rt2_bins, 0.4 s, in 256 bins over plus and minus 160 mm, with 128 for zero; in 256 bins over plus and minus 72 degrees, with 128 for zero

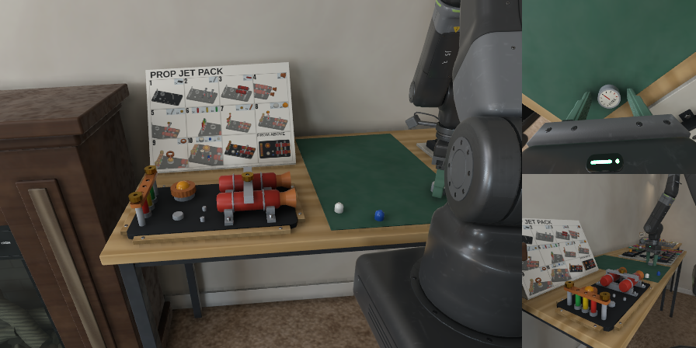R 417 -185 819, 0 0 -100, 75 -66 0, 65. Camera -235 312 1229, 89 -9 -45, -13 -99 -4

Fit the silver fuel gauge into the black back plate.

0 128 128 128 128 128 128 251
